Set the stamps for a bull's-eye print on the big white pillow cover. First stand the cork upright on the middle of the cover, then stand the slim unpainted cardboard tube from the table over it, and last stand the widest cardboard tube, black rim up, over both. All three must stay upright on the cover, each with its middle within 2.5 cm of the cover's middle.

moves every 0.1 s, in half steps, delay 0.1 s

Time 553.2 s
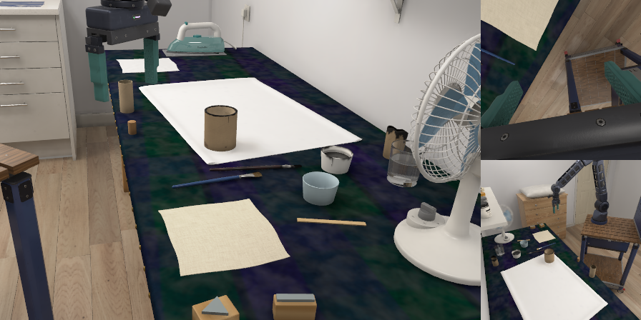C525 R460553432500600500454500411110e359421419

hold
R497504510499494498500
R494510527500486494500
R487522555501478489500
R480534585501472489492
R473542608500470487500
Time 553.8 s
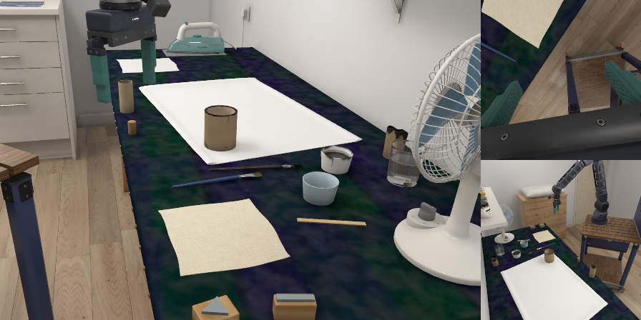C525 R459555437503600500461501408110e359421419

R468548623500470487483
R466552630502470487500
R465552632502470487492
R465552634502470487500
R463552635502468487500
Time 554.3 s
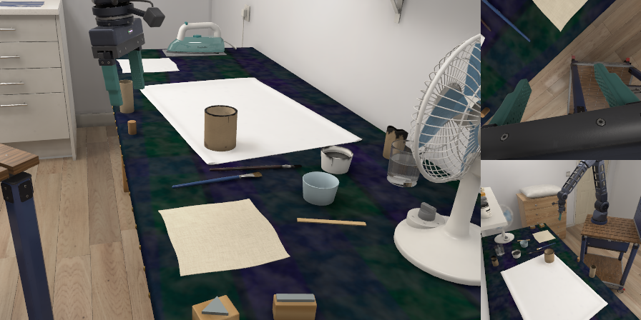C525 R453564461511599502481504402085e360422425

R463552635502470487500
R463552635502468487492
R465552634502470487500
R465552634502470487491
R463554635502470487500
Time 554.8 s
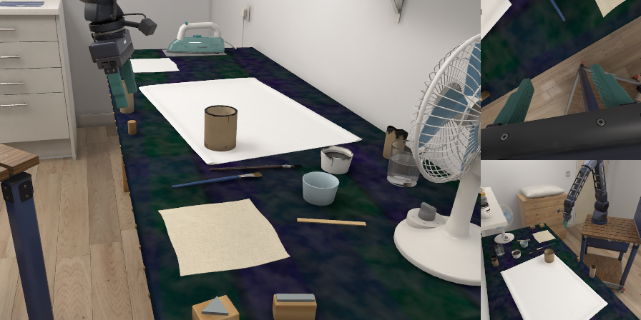C525 R447574487520598505502505400069e365424434

R463552635502470487500
R463552635500470487500
R463552635500470487492
R463552635502468487500
R463552635502468487500
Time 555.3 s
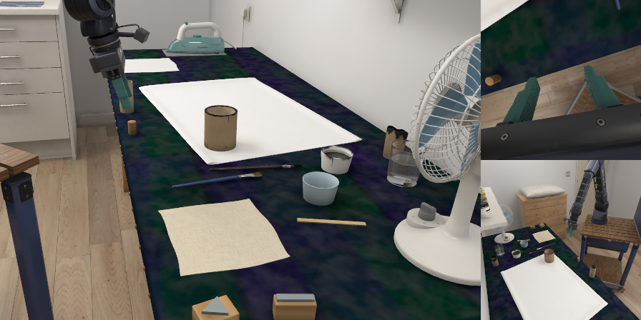C525 R440585513526596510522504403060e369429450

R463552635502468489500
R463552635502470487500
R465554634502470487500
R463556635502470487500
R465560628501472489500
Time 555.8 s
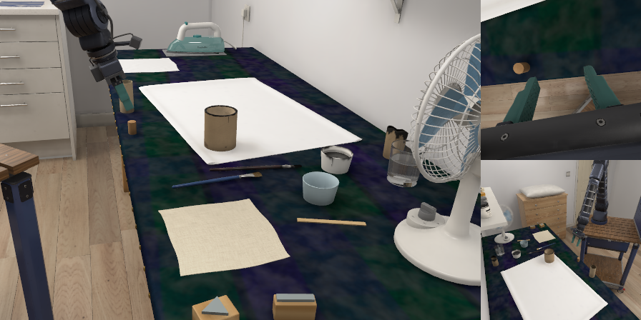C525 R433595539532593517542502409060e368437471

R467568621501476489500
R472570598501482491500
R479568568
R488550538
R496530518
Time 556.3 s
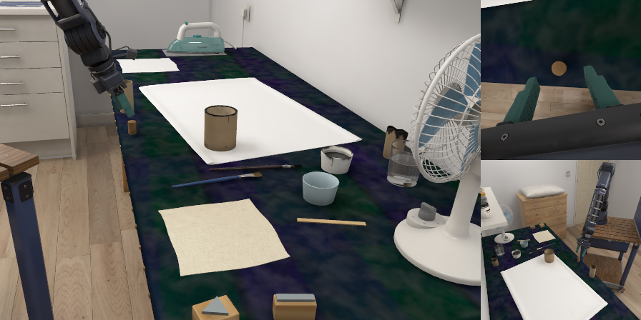C525 R428608559534591522554500416060e363448493

hold
hold
R500502500
hold
hold
R502506499
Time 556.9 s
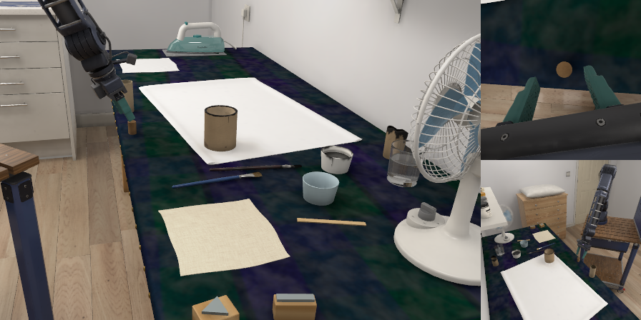C525 R428611560534591522554500416060e361451497

R508516499
R513530500
R520544504
R519548506
R519544506
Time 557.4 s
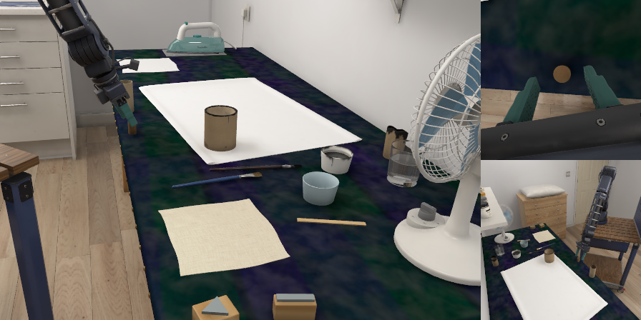C525 R429615560534591522554500416060e362454500

R513530506
R508518504
hold
R500502500500500500460
R500500500500500500460
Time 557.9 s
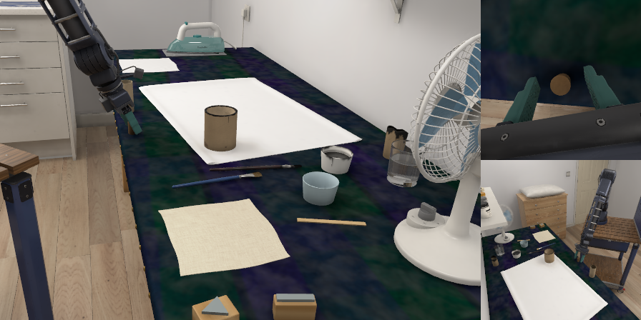C525 R432620561534591522554500416060e364459504

R500500500500500500460
R500500500500500500469
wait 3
R500500500500500500496
hold
hold
R503480501
R509458508
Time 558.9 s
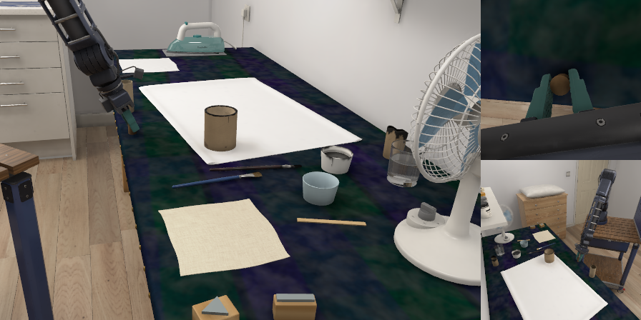C525 R432620561534591522554500416022e364459504

R529434524
R555424543
R581434564
R600454576
R614476586
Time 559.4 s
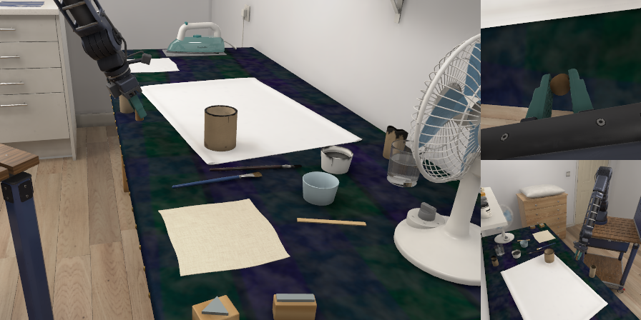C525 R438610566535591522554500416022e371455496

R617490591
R620496592
R620498592
R622500592
R622500592
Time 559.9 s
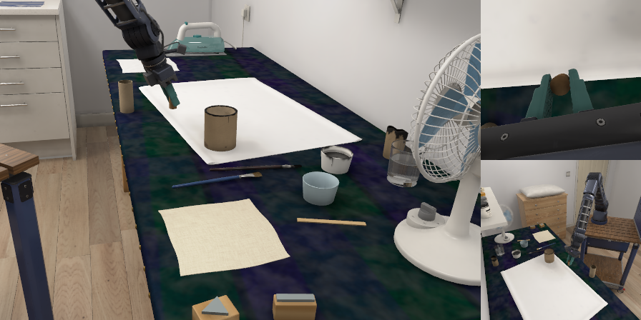C525 R460607584534591522554500416022e390467495

R620502592e584608518
R620502592e579616522
R620502592e572628526
R622506592e563642536
R617520591
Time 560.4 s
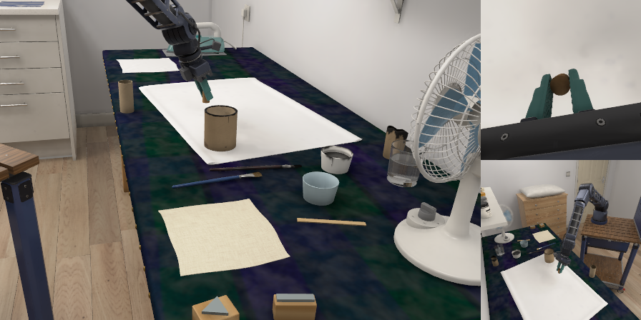C525 R484607602534592522554500416022e406488499

R611536585
R588554565
R560564547
R534558526
R517546513
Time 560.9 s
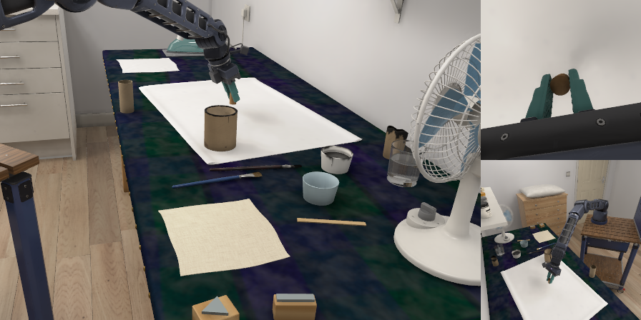C525 R503614616534592522554500416022e414519508

R506526506
hold
hold
R500502500
hold
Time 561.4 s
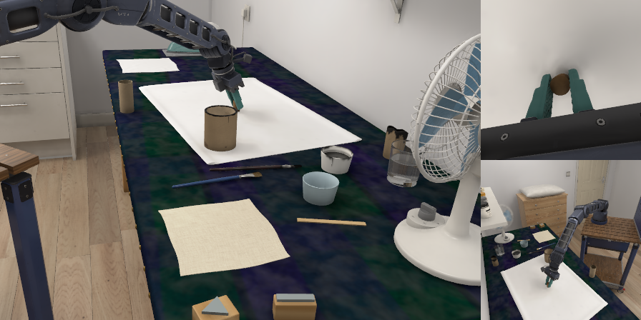C525 R505620618534591522554500416022e415527510

hold
R500500500500500500528
hold
hold
hold
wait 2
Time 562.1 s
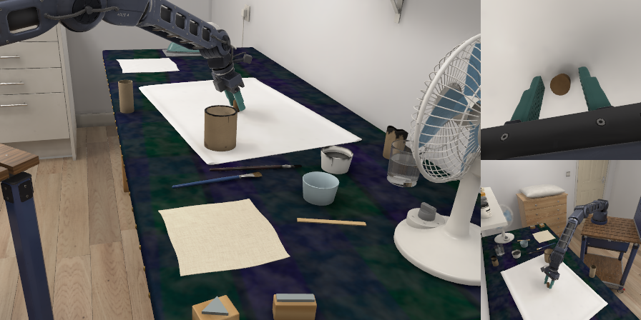C525 R506620618534591522554500416050e415527510

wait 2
R497480499
R489456498
R465428495
R435412490500500500510
R403414487
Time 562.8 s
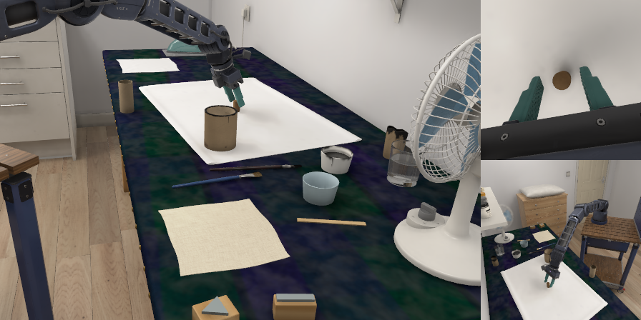C525 R504615618534591522554500416050e414522509

R378426482498500501520
R360446480
R353456476
R350464475
R346466476501500502510
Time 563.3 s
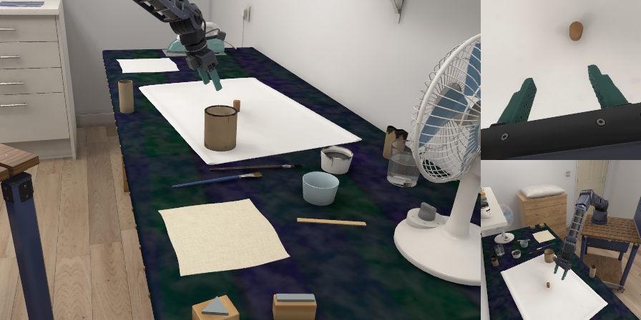C525 R482602615535591522554500416070e403493506

R348470475
R346470476
R348470475e413412487
R346468476
R349468477
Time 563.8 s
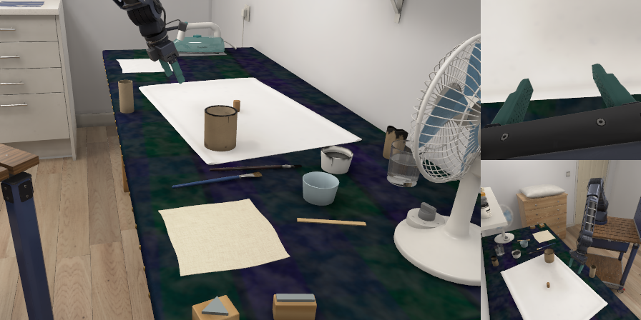C525 R452596611534591523554500416080e386472504

R347472478
R349480477
R355494477
R386514482
R420528487
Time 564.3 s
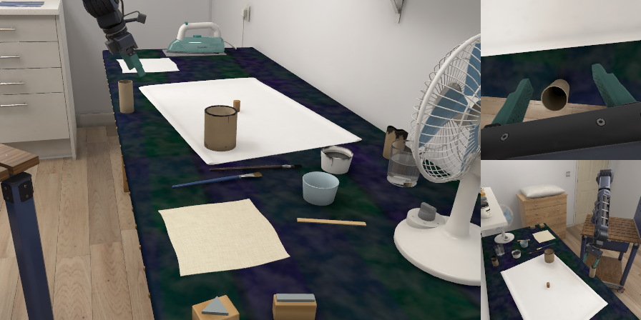C525 R423591606534591522554500416080e367459502

R458528493
R478518497
hold
hold
hold
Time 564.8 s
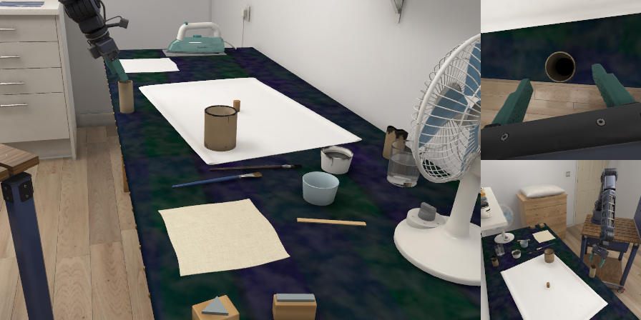C525 R413595605534591522554500416080e361457504

hold
R505512503
R511526507
R518546511
R522560514
R522558514
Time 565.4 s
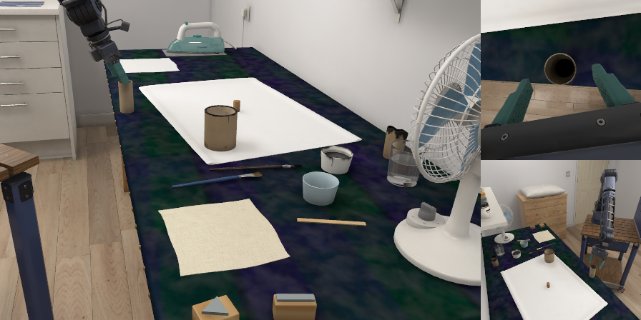C525 R414598606534591522554500416080e362460506

R517548513
R511532507
R506516504
hold
R501500502500500500461
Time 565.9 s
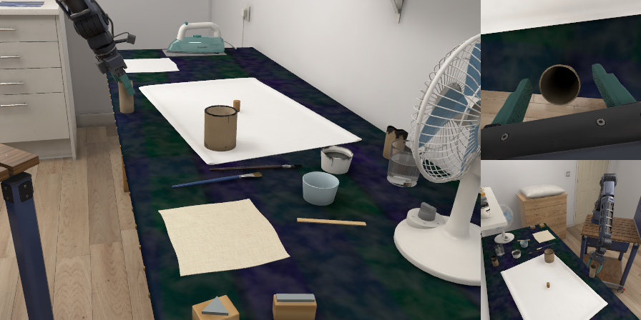C525 R417607608534591522554500416080e364466511

R500500500
hold
hold
hold
hold
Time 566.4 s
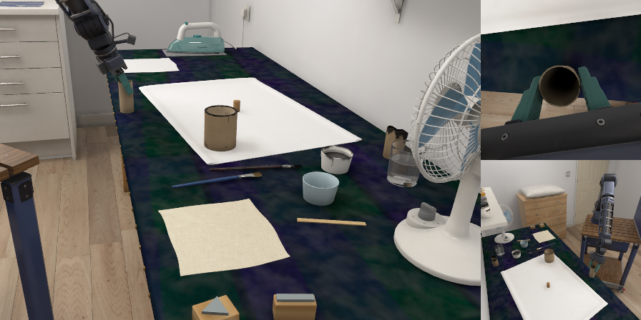C525 R417607608534591522554500416043e364466511

hold
R500500500500500500497
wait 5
R503480501
R509462501
R533436504
R559424507
R592430511
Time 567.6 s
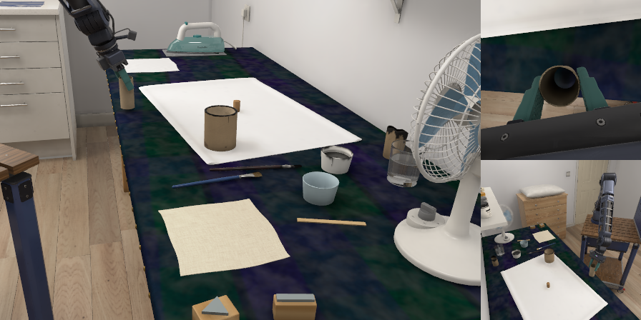C525 R418603608534591522554500416043e365464509

R616446513
R632468517
R640482516
R643490517
R645494516
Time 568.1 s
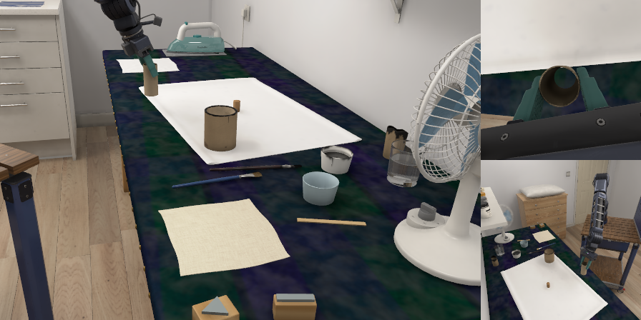C525 R439593611534592522554500416043e378467504

R645494516
R645494516e587574494
R645494516
R645496516
R645496516
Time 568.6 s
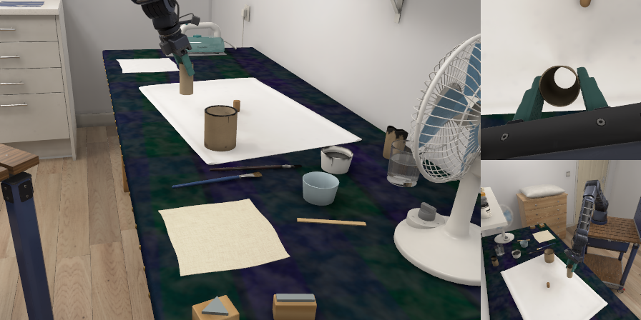C525 R467592614534592522554500416043e395480503

R643496517
R642500515
R634506516
R609516512
R579522509
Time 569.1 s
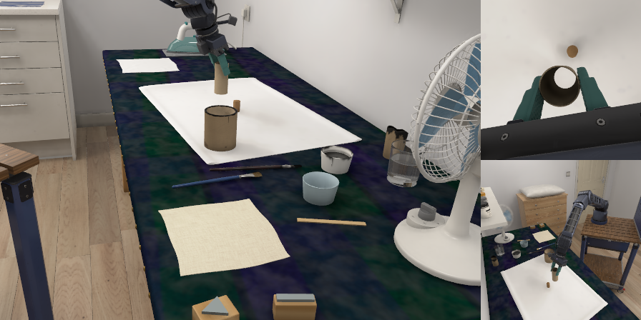C525 R495591617534592522554500416043e409500505

R548518505
hold
hold
hold
hold
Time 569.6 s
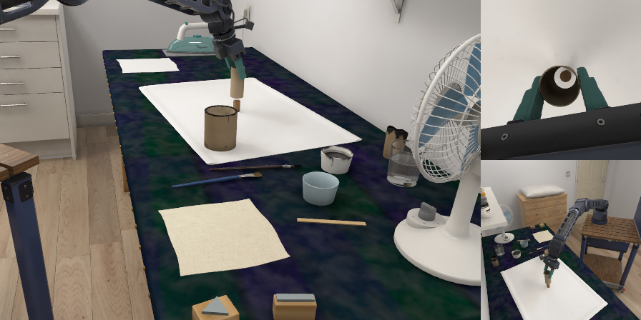C525 R505594618534592522554500416043e413513507

hold
R500518500
R500536500
R498556501
R498564501
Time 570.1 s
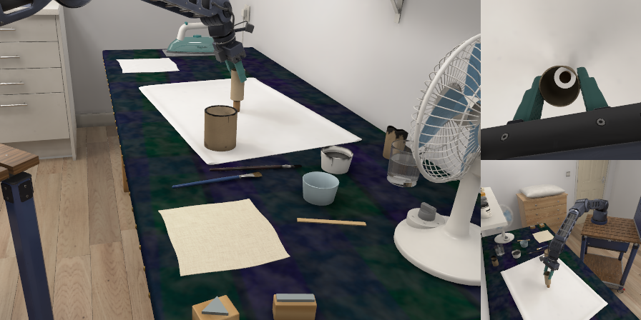C525 R506597618534591522554500416043e413514507

R498556501
R500544500
hold
hold
hold
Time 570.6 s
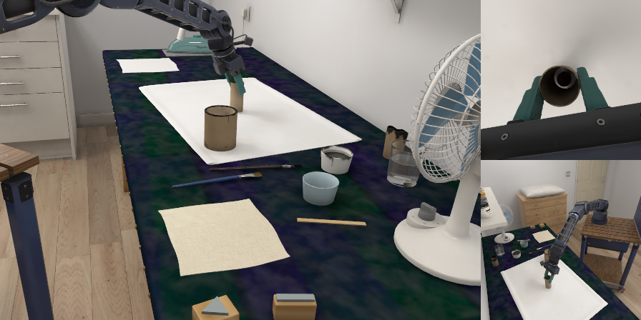C525 R505606618534591522554500416043e414519508

hold
R500500500500500500529
hold
hold
hold
hold
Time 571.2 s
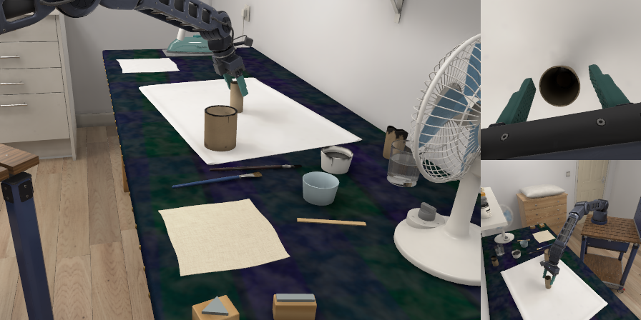C525 R505607618534591522554500416072e414519508

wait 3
R500482500
R499460498
R498428488
R495406472500500500509
R490400444
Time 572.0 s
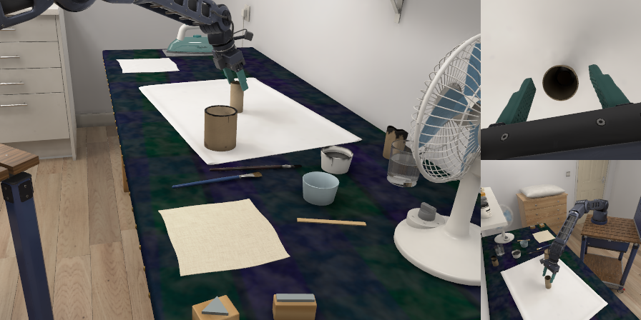C525 R505600618534591522554500416072e413516508

R484406417500500500519
R478430391e495350411
R475452376500500500509e493356405
R473474365e493368403
R470484362498500501510
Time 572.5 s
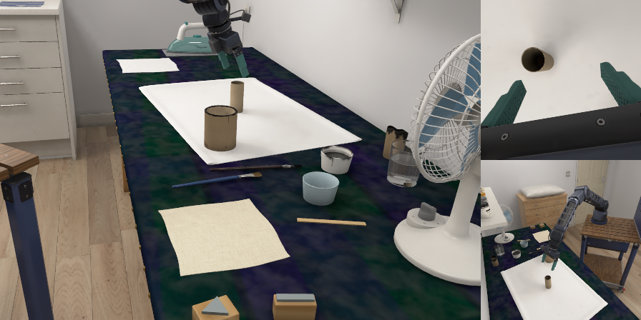C525 R502585600534591522554500416100e412490495

R472492360
R471494358
R473494357
R471494358
R473498359
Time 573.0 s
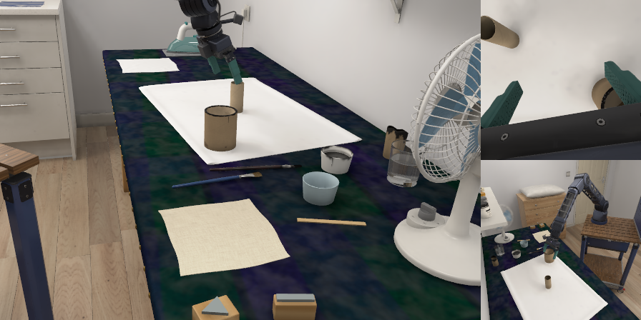C525 R497584573535591522554500416110e409469477

R472506362
R475526369
R477544383
R484556417
R489554449
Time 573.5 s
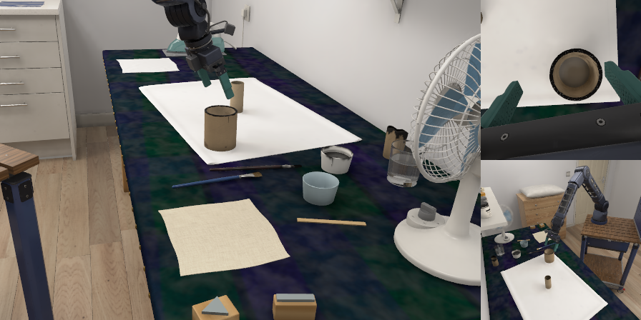C525 R492588548534591522554500416110e405456463

R494540477
R498524488500500500500
hold
hold
hold
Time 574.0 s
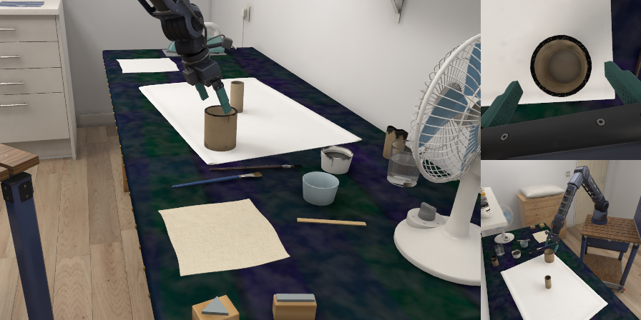C525 R491594543534591522554500416110e406457463

hold
R503512503
R509526508
R516546511
R522560514
R520560514
R516550511
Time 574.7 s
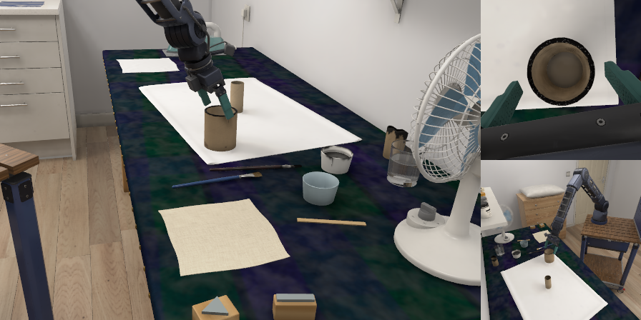C525 R493599544534591522554500416110e409461465

R511532507
hold
R503506501
R502500499500500500475
R500500500
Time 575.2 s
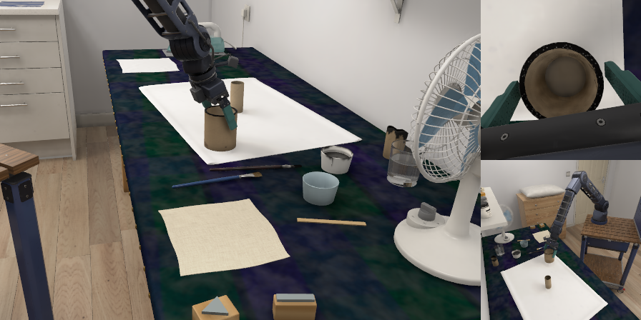C525 R495606546534591522554500416110e412466468

R500500500
hold
hold
hold
hold
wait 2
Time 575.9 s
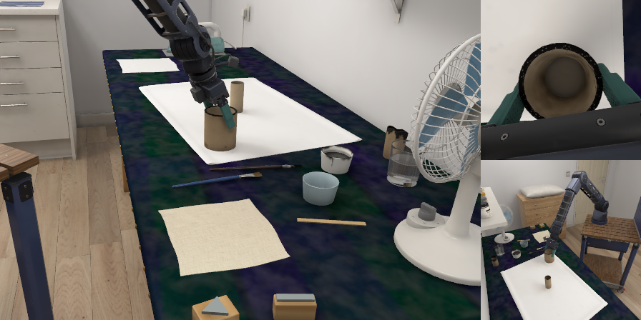C525 R495606546534591522554500416087e412466468

hold
R501480502
R500458506
R503424522
R505404540e487474479
R511396570e488486496
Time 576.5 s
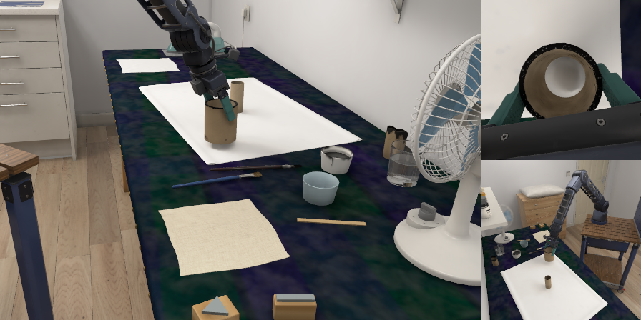C525 R495599548534591522554500416087e411464467

R513404595
R515424619
R517442631
R520454639
R519458643
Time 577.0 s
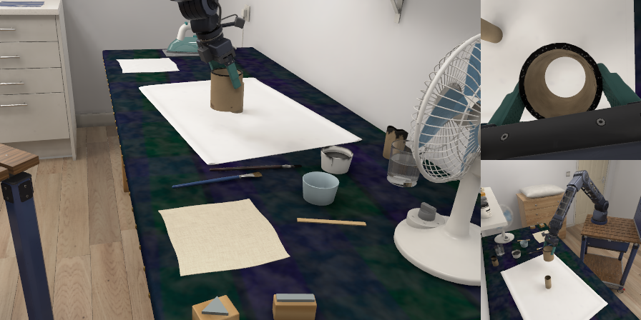C525 R498583567534592522554500416087e409465470

R519462643
R517462644
R517464644
R519466643
R518478642
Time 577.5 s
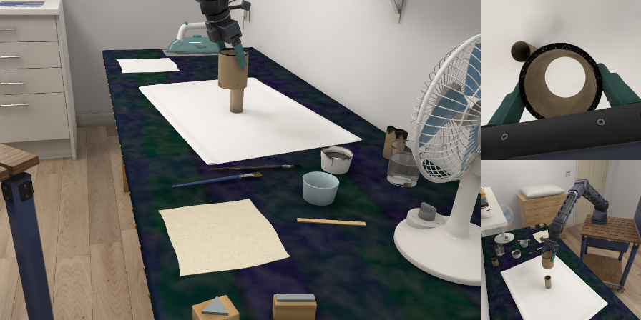C525 R502576595534592522554500416087e411479486

R518490635
R513512607
R510526573
R505524539
R502516518
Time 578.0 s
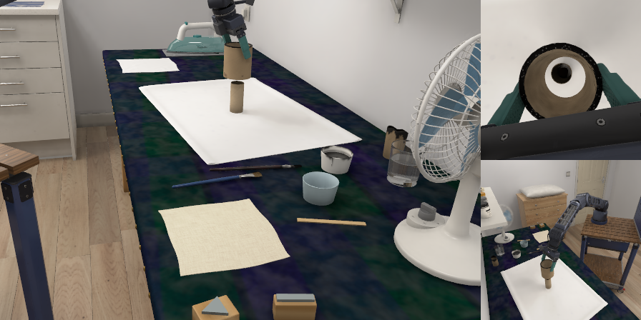C525 R505577617534592521554500416087e411503504

hold
hold
hold
hold
R500516500
R500536500
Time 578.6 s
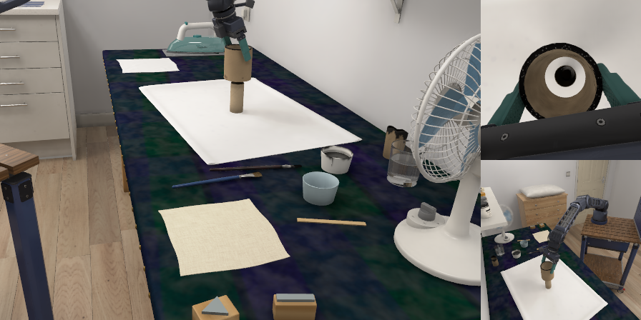C525 R505578618534591522554500416087e411507506

R500562500
R500578500
R500590500
R500594500
R500592500
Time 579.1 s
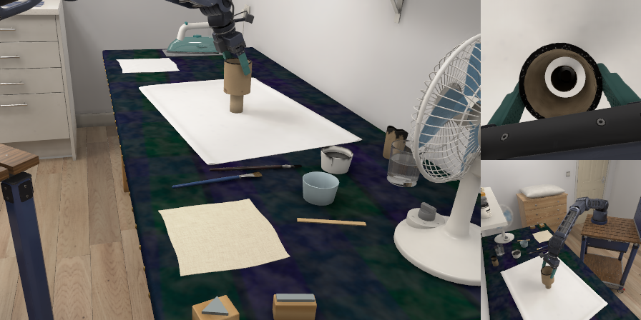C525 R505591618534591522554500416087e412511507

R500582500
R500568500
R500546500
R500526500
hold
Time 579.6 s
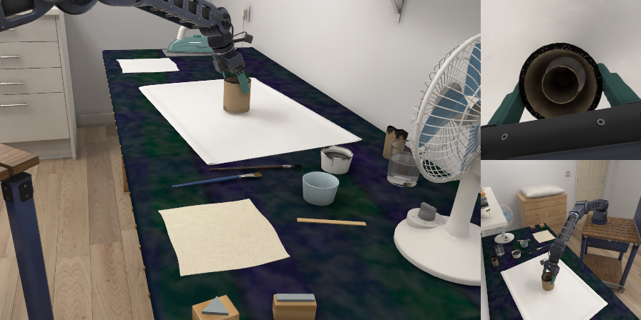C525 R505605618534591522554500416087e413518508

hold
hold
hold
R500500500500500500523
hold
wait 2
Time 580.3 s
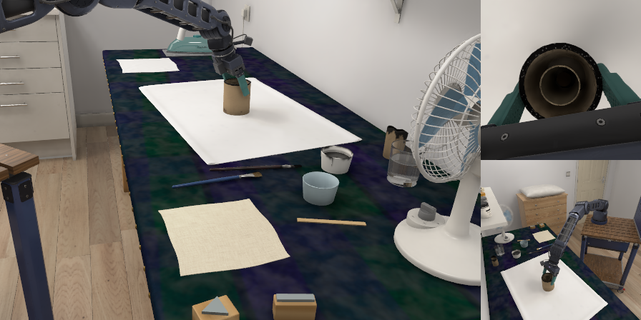C525 R505606618534591522554500416095e413519509

hold
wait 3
R500482500
R500462500
R499430498
R496406495e498448482
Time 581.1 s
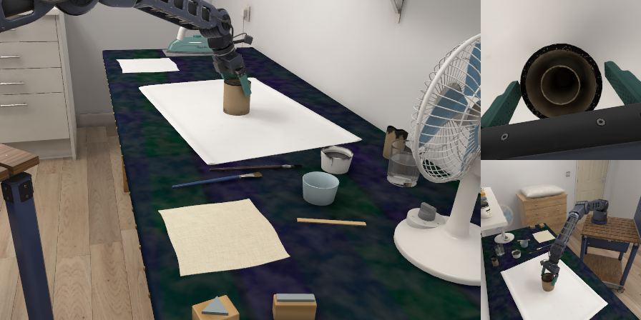C525 R505604618534591522554500416110e413518508

R487388486
R476378474
R463388458
R452402446
R452424446
